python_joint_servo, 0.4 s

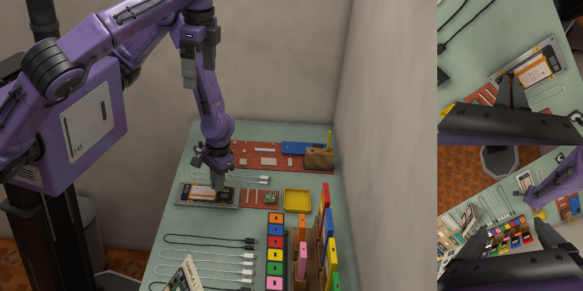R joints 143 -2 76 59 93 133 -168, 420 60 493, 0 0 -100, 0 100 0, 94. L joints 144 -3 11 122 -3 -26 87, 413 177 76, 0 -1 -100, -87 49 0, 7. Torso joints 750. Base. Camera 837 -819 955, -32 76 -56, 92 39 0
right.servo_j([2.489, -0.031, 1.325, 1.024, 1.631, 2.330, -2.936])
right.gripper.move(0.094)
left.servo_j([2.513, -0.048, 0.188, 2.122, -0.053, -0.461, 1.516])
left.gripper.move(0.007)
torso.move(0.750)
base.move(0.000, 0.000, 0.000)

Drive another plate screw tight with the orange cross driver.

left.servo_j([2.517, -0.049, 0.189, 2.126, -0.052, -0.461, 1.516])
left.gripper.move(0.000)
